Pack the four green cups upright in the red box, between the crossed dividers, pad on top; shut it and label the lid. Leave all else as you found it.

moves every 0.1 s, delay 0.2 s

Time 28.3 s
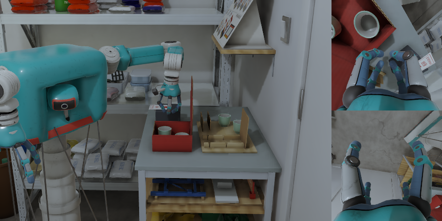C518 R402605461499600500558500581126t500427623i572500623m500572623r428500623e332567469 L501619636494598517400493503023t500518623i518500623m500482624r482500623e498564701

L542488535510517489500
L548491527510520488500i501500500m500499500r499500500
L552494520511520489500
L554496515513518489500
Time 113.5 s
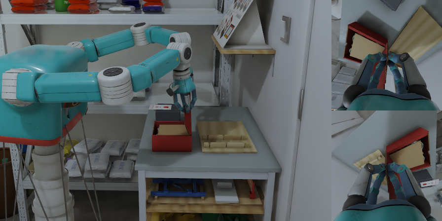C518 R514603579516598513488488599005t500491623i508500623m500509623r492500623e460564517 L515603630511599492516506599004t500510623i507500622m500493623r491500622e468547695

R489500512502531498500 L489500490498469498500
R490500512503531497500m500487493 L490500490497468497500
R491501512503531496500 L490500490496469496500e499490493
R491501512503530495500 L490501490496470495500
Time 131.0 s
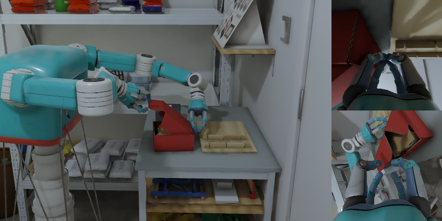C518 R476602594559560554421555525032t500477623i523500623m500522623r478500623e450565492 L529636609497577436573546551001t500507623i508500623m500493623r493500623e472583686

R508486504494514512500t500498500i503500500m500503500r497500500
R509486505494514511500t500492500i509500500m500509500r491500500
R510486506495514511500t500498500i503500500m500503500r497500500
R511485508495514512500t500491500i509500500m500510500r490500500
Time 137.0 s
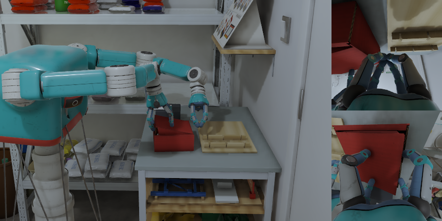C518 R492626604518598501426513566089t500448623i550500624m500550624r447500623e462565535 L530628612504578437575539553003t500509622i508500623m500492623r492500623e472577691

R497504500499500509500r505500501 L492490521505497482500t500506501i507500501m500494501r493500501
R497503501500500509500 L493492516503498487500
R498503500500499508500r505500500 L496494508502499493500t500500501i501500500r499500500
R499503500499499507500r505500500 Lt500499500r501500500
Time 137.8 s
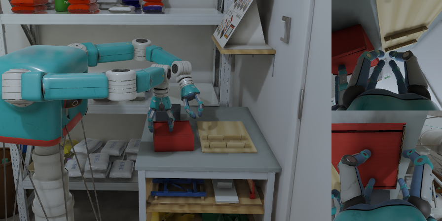C518 R491629604499600500425499566089t500449623i551500624m500551624r448500623e462569538 L528623621528578444580513559017t500516623i516500624m500485623r484500624e467568706

Li499500500r501500500
L499499500t500499500
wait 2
R498491499t500499500 L494496502501499495500t500501500m500499500
R498481499500500502500t500503500i497500499m500497499r506500500 L489492504502497489500t500503500i502500499m500497500r498500499
R501476495502500502500i495500500m500495500r505500500 L484488507503495484500e491476515
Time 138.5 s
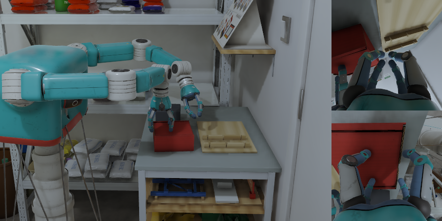C518 R491628604499600500425499566089t500449623i551500624m500551624r450500623e462568538 L527623621530578445580511559015t500514623i515500624m500486623r485500624e466568707

R503479490504500502500t500508500i489500500m500489500r509500500 L480487508503495482500t500501500i501500500m500499500r499500500e489480516
R506484484504500502500t500503500i496500500m500495500r502500500 L477487507503495480500t500503500i503500500m500497500r497500500e489498519
R508490480504501502500t500503500e500496480 L476486509504493477500t500502500e488517520
R510494477504502502500t500504500i497500500m500497500r502500500 L477484510504492476500t500504500i504500500m500496500r496500500e490523518
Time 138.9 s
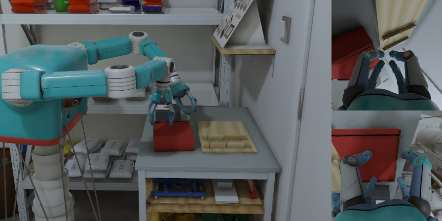C518 R492621601496600504425495566078t500453623i545500623m500545623r457500623e462565535 L521619624550571450576491564020t500517623i516500623m500484623r484500623e463561712

R510495475503503502500t500505500 L478482509504493475500e493519512
R510496474503503501500t500505500i495500500m500495500r505500500 L481485508503494479500t500503500i503500500m500497500r497500500
R511497474503503500500t500505500i495500500m500495500r505500500 L485488506502495484500
R511496474503503500500t500505500i495500500m500495500r505500500 L491492503501497490500t500501500
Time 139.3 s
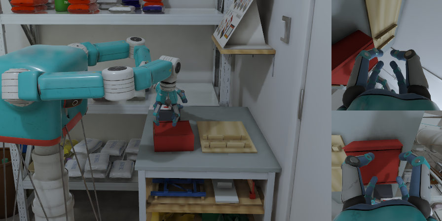C518 R497618590493599510428489569070t500458623i541500623m500541623r459500623e461565524 L511612629578550461560461570028t500521623i520500623m500480623r480500623e458569720

R510497474502504500500t500505500i495500500m500495500r505500500 Li501500500
R510497474502504500500t500505500i495500500m500495500r505500500 L499498500
R510497473503504499500t500505500i495500500m500495500r505500500
R509497473503503499500t500510500i489500500m500492500r510500500
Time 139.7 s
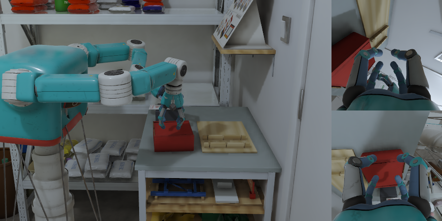C518 R502618579494599514432486572059t500464623i536500623m500536623r464500623e460566515 L509610630583543464554455571030t500522623i521500623m500479623r479500623e458571720

R509497474502503499500t500504500i494500499m500494499r506500499
R509497474502504499500t500502500i497500500m500497500r503500500e495498484
R509497474503504498500t500505500i494500500m500494500r505500500
R509497473503504497500t500512500i489500500m500488500r511500500
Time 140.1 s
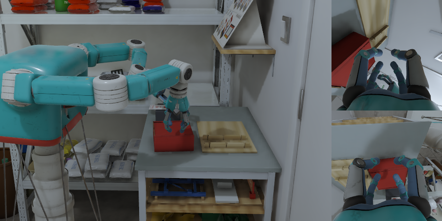C518 R506617569496598517435484574046t500471623i529500623m500530623r471500623e458567509 L509609629583543464554455571030t500522623i521500623m500479623r479500623e458571720

R509498473502504497500t500504499i494500499m500495499r505500499
R509497474502504497500t500502500i497500500m500497500r502500500
R508497476502503497500t500505500i495500500m500495500r505500500
R505497483502502498500t500504500i496500500m500496500r504500500
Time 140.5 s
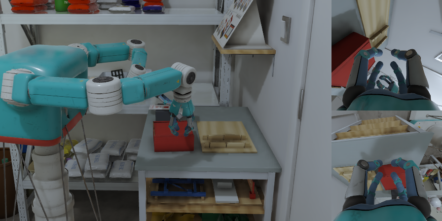C518 R511616556501598522440483578032t500477623i522500623m500523623r478500623e454567499 L509610629583543464554455571030t500522623i521500623m500479623r479500623e458571720

R502498492t500505500i495500500m500495500
Rt500505500i495500500m500495500r505500500
Rt500501500i498500500m500498500r501500500
Rt500504498i493500497m500493497r507500498
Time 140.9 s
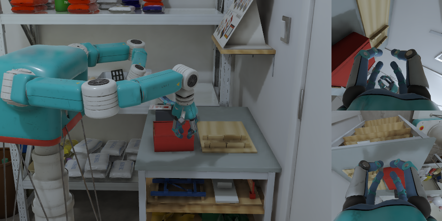C518 R513616552503597524441483579024t500482623i518500623m500519623r481500623e453567496 L509610629583543464554455571030t500522623i521500623m500479623r479500623e458571720

Rt500501500i498500500m500498500r501500500 B498500504
Rt500504499i494500498m500494498r505500498 B492500516
Rt500506498i492500496m500492496r508500496 B483500535
R497497502t500499500i499500500m500499500r501500500 L496497502 B476500551
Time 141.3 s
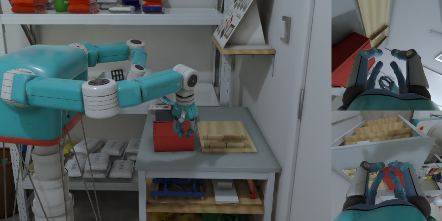C518 R513616554503597524440483578015t500485622i513500622m500514622r485500622e453567498 L508610631583543465553455572030t500522623i521500623m500479623r479500623e455571721

Rt500498501i504500502m500503502r498500502 L497498502 B472501560
R500499501 B473503562
B478504558
B486505548
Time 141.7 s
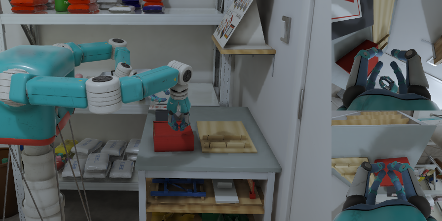C518 R506616570500597524430483570014t500485623i513500623m500513623r486500622e454567507 L491609646587543476544455578030t500522623i521500623m500479623r479500623e429571729

hold
R501500499
R501500497 L501499498
hold
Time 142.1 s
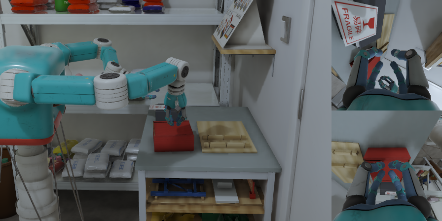C518 R506616581498597524425483564016t500485623i514500623m500514623r486500623e458567514 L485610656589543483538455581030t500522623i521500623m500479623r479500623e415571733

R497496500500500499500
hold
hold
hold
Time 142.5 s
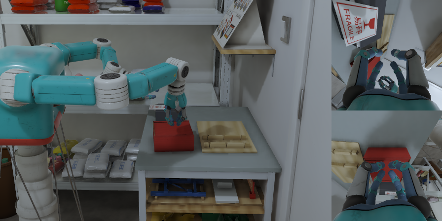C518 R505616581499597524425483564016t500485623i514500623m500514623r486500623e458567513 L484609655589543483537455581030t500522623i521500623m500479623r479500623e414571732

hold
hold
L498501502505498498500m500499500r499500500 B500500500
L495504505511495495500t500501500i501500500
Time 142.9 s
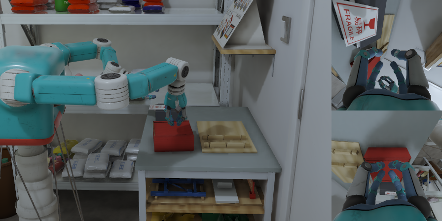C518 R505616581499597524425483564016t500485623i514500623m500514623r486500623e458567513 L484610656589543483537455581030t500522623i521500623m500479623r479500623e414571732

L491507508517493491500
L490510511521493487500i502500500m500499500r498500500
L488511513523496484500m500499500r499500500
L484511514522500482500t500501500m500498500r498500500
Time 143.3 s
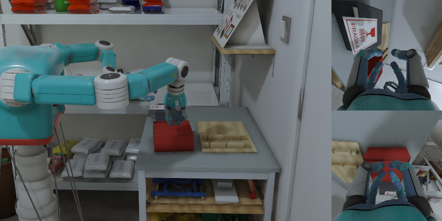C518 R505616581498597524425483564016t500485623i514500623m500514623r486500623e458567513 L481613659594534500524434571032t500523623i522500623m500478623r478500623e418576729

L478517516514506484500i501500500
L475523517504510490500e473511521
L478527514494507502500e476505518
L486526508486501512500e485502511
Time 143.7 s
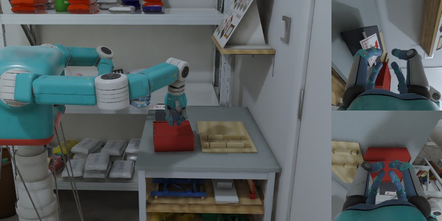C518 R505616581498597524425483564016t500485623i514500623m500514623r486500623e458567513 L473620666599513498512417554034t500524623i524500623m500476623r476500623e412583733

L493520503485498513500e493501505
L496512502489497510500
L497505501495498506500
hold
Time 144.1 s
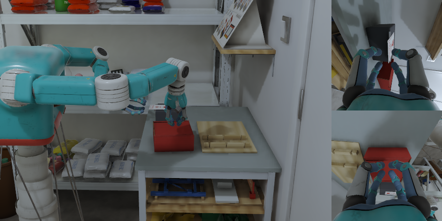C518 R505616581498597524425483564016t500485623i514500623m500514623r486500623e458567513 L469630668596528495523431569034t500524623i524500623m500476623r476500623e408583736

hold
hold
L505497498
L510496496
